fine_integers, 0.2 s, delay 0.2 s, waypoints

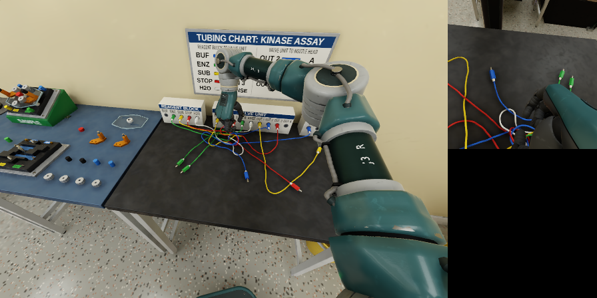R 613 -170 133, 8 -45 -89, -60 69 -41, 9, tips 17 30 106, 18 65 107, 7 43 74, -10 40 66, -21 40 59. Base. Head -12 46. Camera 134 -19 527, 68 -14 -72, -20 -98 0
61329,-17040,13294,9683,-28252,7151,925,1741,2971,10594,1753,6492,10740,657,4300,7386,-974,3995,6579,-2143,3951,5943,0,0,0,-2020,8043

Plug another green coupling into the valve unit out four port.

61513,-11894,11627,4048,-28871,6338,967,1732,2965,10595,1758,6502,10730,655,4308,7404,-977,4082,6479,-2127,3952,5955,-3,-25,0,-2082,8043
